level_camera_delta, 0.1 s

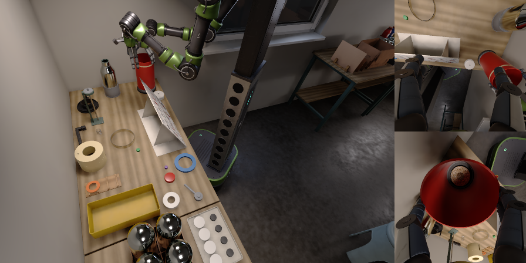R -287 789 1350, 0 100 0, 94 0 -34, 126, tips 0 -74 145, 12 71 146, -12 71 147. L -299 652 1095, 0 100 0, -43 0 90, 126, tips 0 75 145, 12 -74 147, -12 -74 147. Base. Camera 1041, 8 74 67, 99 -11 0

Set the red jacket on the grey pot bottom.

R500501499500520500487t500547506i500456504m500458505 L500500500 B500500500
